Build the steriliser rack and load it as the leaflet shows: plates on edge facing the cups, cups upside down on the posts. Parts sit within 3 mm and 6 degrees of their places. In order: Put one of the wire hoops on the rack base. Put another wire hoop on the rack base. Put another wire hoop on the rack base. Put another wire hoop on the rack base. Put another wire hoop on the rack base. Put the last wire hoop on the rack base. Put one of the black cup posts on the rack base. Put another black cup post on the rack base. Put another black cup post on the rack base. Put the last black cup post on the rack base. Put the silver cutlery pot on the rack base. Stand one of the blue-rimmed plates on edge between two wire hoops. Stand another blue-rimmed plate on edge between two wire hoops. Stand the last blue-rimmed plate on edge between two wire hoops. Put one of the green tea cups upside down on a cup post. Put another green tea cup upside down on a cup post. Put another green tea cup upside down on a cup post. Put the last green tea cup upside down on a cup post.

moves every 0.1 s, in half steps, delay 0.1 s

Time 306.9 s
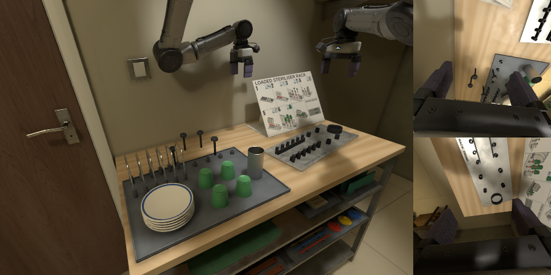C527 R620543447500600500455500589094e608497366 L532544483500600500545500411094e456516460

hold
L500502498500498498500
L501510490499490494500
L498520476497476488500
L495530463496460482500
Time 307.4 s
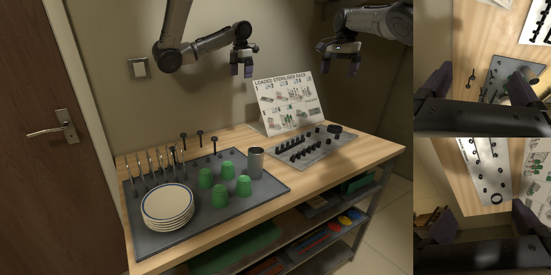C527 R620542447500600500455500589094e608497366 L533545482503600499549498413094e456517458

L490534459496450478500
L485534463498448480500
L481526470499454484500
L484516480499466488500
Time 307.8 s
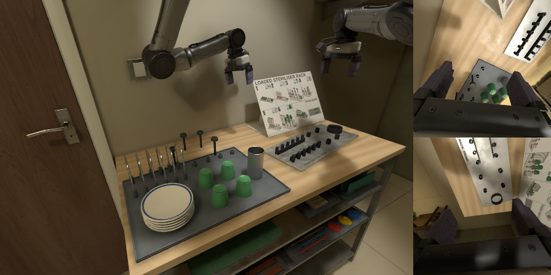C527 R619543447500600500455500589094e608497366 L530552474517599501574488434094e452519439

L491508491499482494500
L498504498500494498500
hold
hold
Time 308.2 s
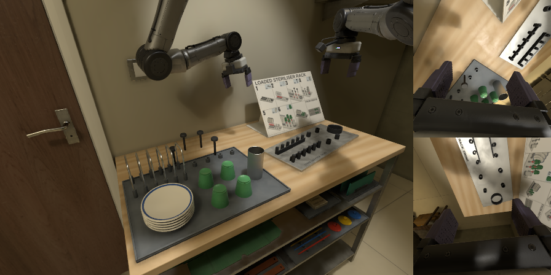C527 R620542447500600500455500589094e608497366 L529553472521598503581484444094e450519429

hold
R492502495500492500500 L509494495497500494500
R481502490500482500500 L517490488493500485500
R469504483500472500500 L526484480488502477500
R464506481500464500500 L532480475485502470500
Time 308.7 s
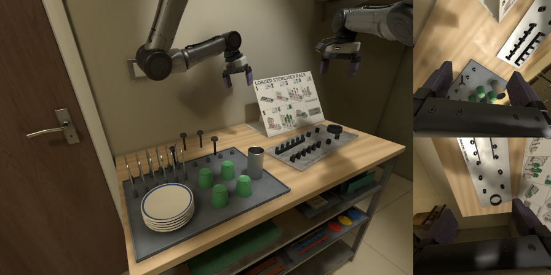C527 R618543446500600500450500587094e608498365 L530552471525597501580479444094e450519428

R460508478500460500500 L537474473483500466500
R458506478500460500500 L539472473483500464500
R458506476500460500500 L536468475483498464500
R458506478500460500500 L534464477483498466500
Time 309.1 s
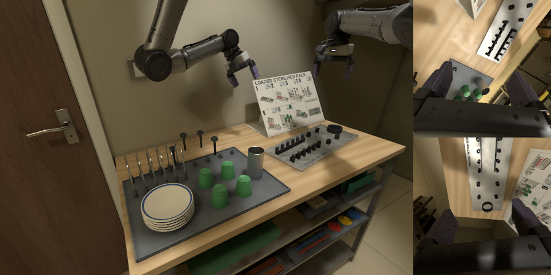C527 R610544442500600500429500570094e609500360 L537548466546588490573456447094e450519424

R458506478500460502500 L532460477481496466500
R458506478498460502500 L530456481481496466500
R460506478498460500500 L526454482481494468500
R460506478500460500500 L523452486481492468500
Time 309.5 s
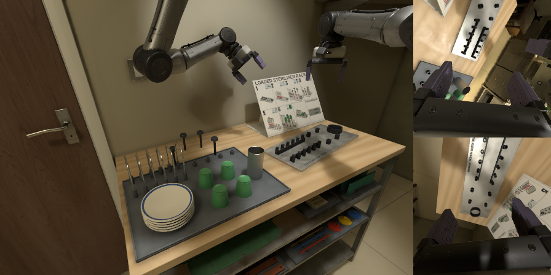C527 R601545437500600500412500547094e609502356 L544540462566573481560433456094e451519419

R458506478500462500500 L523450486479492468500
R458506478500462500500 L521452490479492470500e514504473
R458506478500460500500e509496489 L515460493484492476500
R460506476500460500500 L510470497488494483500
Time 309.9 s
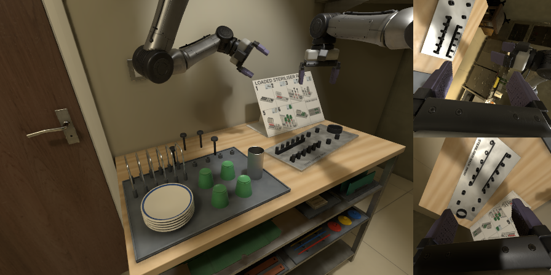C527 R593546433500600500402500521094e610503353 L549530459581553476546416470094e453519414

R460506478500460502500 L504482498
R458506480500460502500 L502494500496500496500
R458506478500460500500
R458506476500460500500
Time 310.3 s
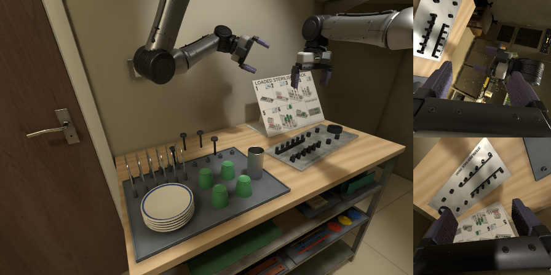C527 R584547428500600500400500492094e611502351 L550525459586545475540411476094e454519412

R458506478500460500500
R460506478500460500500
R460504478500460500500
R460504478498460500500
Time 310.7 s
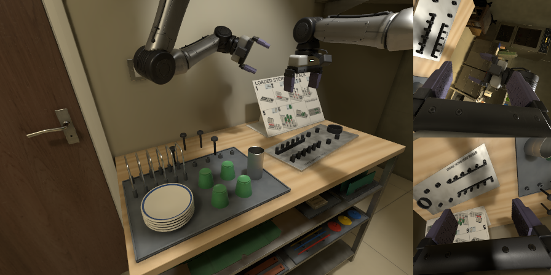C527 R576549424500600501407500464094e612502350 L550525458586545475539411476094e454519412

R458506478498462500500
R458506478500462500500
R458506478500460502500
R460506478500460500500
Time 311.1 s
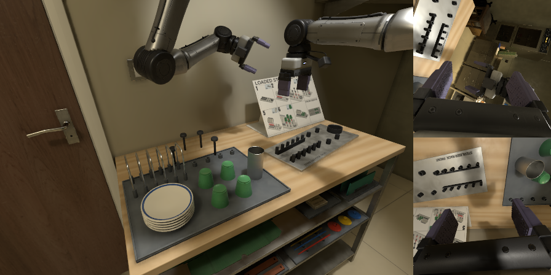C527 R567550419500600500420500440094e612502350 L550526458586545475539411476094e455519412

R458506478500460500500
R458506478500460500500
R458506478500460502500
R460504480500462500500
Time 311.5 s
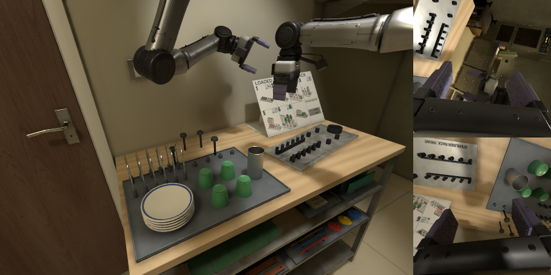C527 R559551414500600500440500420094e611502352 L550526458586545475539411476094e454519412

R467504483500468500500
R477502488500476500500
R489502493
R494500497500496500500
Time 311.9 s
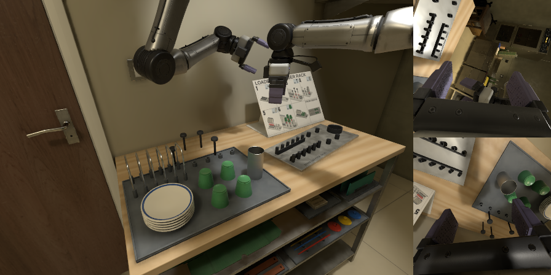C527 R552552411500600500461500408094e611501354 L550526458586545475539411476094e454519412

hold
R500500500
hold
B498500506
B494500515
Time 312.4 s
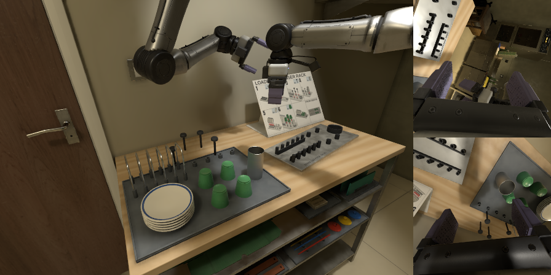C527 R551552410500600500462500407094e610501354 L550526458586545475539411476094e454519412

B489500527
B485500538
B481501549
B477502558
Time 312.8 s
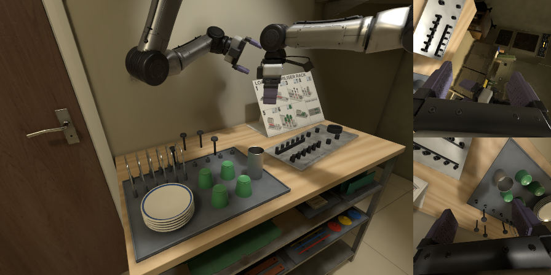C527 R545552411500600500469500405094e608501359 L541525459587545481541411479094e449519406

B473503567
B470505573
B468507578
B467509582
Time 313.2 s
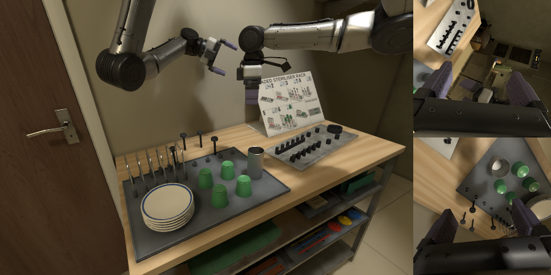C527 R528552412500600500486500401094e599501372 L515526458589545497544411487094e434519390

B467511584
B467513584
B468514583
B471516581
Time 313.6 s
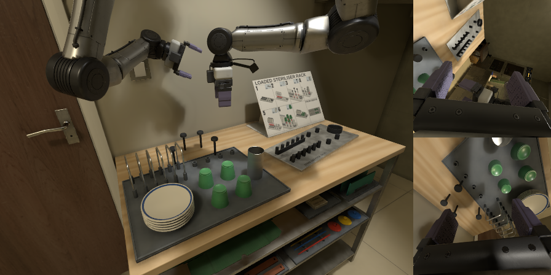C527 R503552411500600500510500400094e582501389 L480525453588545518546411497094e417519367

B474517576
B477516569
B480515561
B485514553
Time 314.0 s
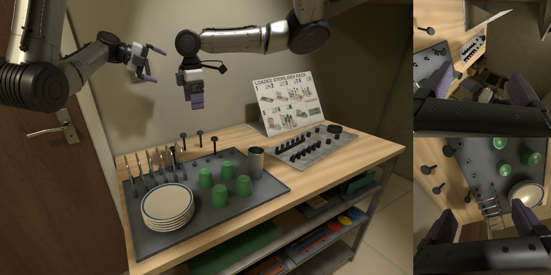C527 R480552408500600500531500405094e562501403 L448525443582545537545411507094e406519346

B488512543
B491509533
L502500498 B494506521
B498502510
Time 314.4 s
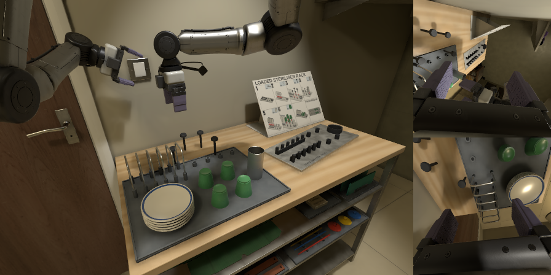C527 R467552404500600500543500410094e548501411 L430526436576545547544411513094e401519334

hold
hold
hold
hold
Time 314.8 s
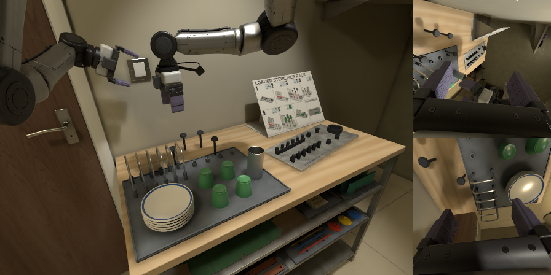C527 R466552404500600500545500411094e547501412 L429525435575545548544411514094e400519332

hold
hold
R500506500e500506500 L500506500e500506500
R500520500e500520500 L500520500e500520500
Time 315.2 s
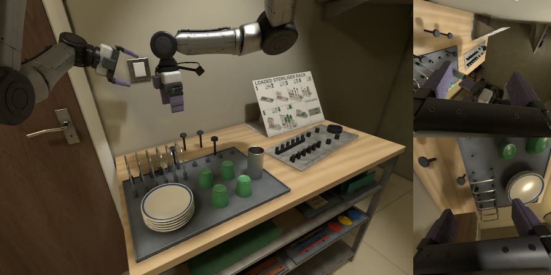C527 R465552404500600500545500411094e547501412 L428525435575545548544411514094e400519332

R500536500e500536500 L500536500e500536500
R500548500e500546500 L500548500e500544500
R500556500e500548496 L500556500e502544498
R500552500e500546498 L500552500e502542498
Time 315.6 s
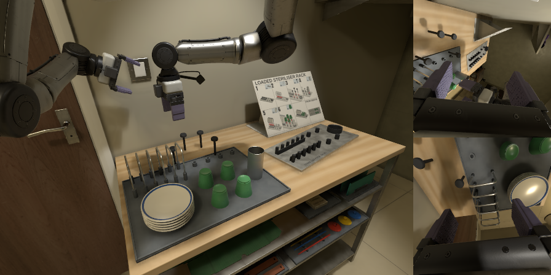C527 R465560404500600500545500411094e547508411 L428534435575545548544411514094e400525332

R500546498e500544500 L500544500e500542498
R500540500e500542500 L500540500e498544500
R500540500e500544500 L500540500e498544500
R500542500e500544500 L500544500e500544500
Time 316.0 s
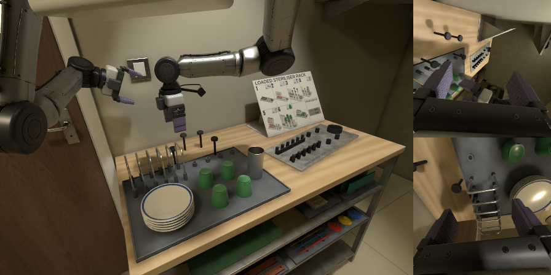C527 R465570404500600500545500411094e547517411 L428543435575545548544411514094e401534332

R500544500e500544500 L500544500e500544500
R500544500e500544500 L500544500e500544500
R500544500e500544500 L500542500e500544500
R500538500e500542502 L500536500e500544502
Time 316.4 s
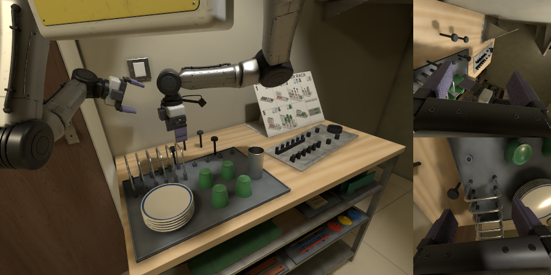C527 R465579404500600500545500411094e547526411 L428552435575545548544411514094e401543332

R500524500e500534504 L500524500e498540502
L500510500
hold
hold
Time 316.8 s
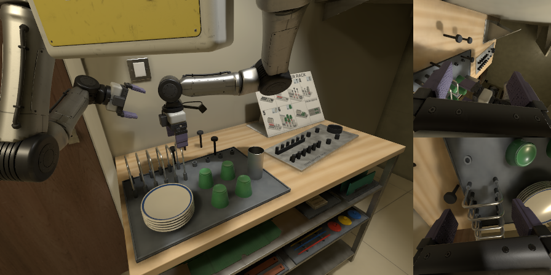C527 R465583404500600500545500411094e547533412 L428556435575545548544411514094e400551332

hold
R500502500
R500508500
R500524500
R500542498
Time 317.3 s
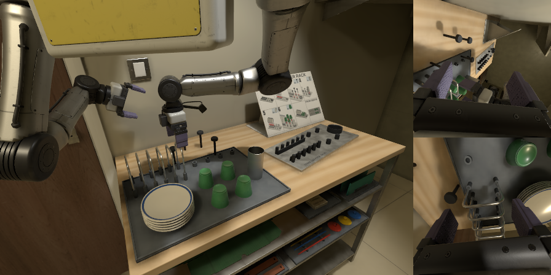C527 R465583404500600500545500411094e547533412 L428556435575545548544411514094e400550332

R500554498
R500556498
R500552500
R500544500
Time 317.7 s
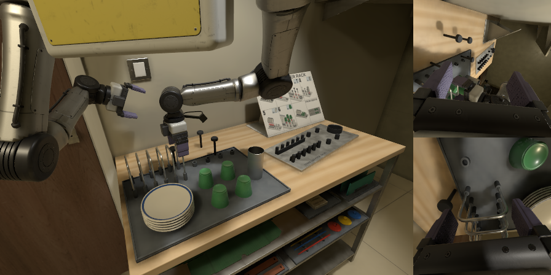C527 R465593404500600500545500411094e546536409 L428556435575545548544411514094e400550332

R500524500
R500508500
hold
R500500500500500500460
R500500500500500500460
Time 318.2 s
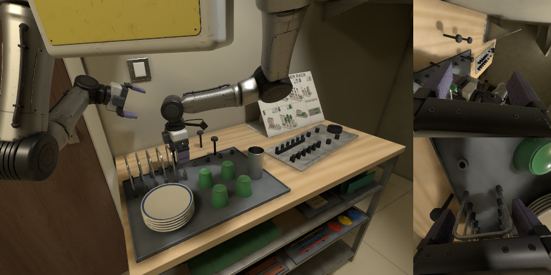C527 R465599404500600500545500411094e546537407 L428556435575545548544411514094e400550332

R500500500500500500460
hold
hold
R500500500500500500490
R500500500500500500490
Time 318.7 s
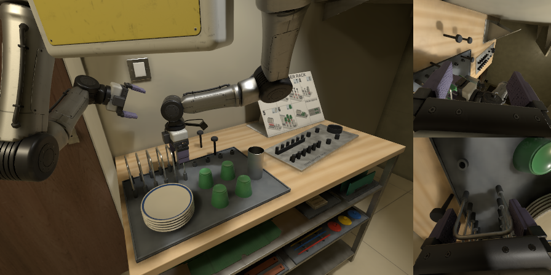C527 R465599404500600500545500411085e546537407 L428556435575545548544411514094e400550332

R500500500500500500490
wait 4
R500482500
R500460500
R500440500
R504430502
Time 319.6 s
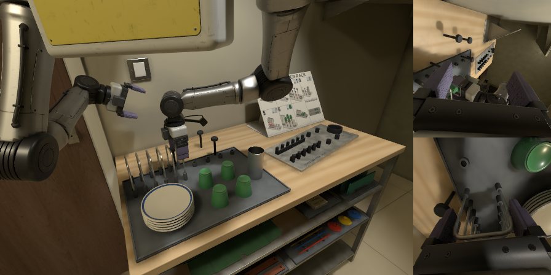C527 R465594404500600500545500411085e546536408 L428556435575545548544411514094e400550332

R529432509
R560440520
R590464526498498498500
R602482531
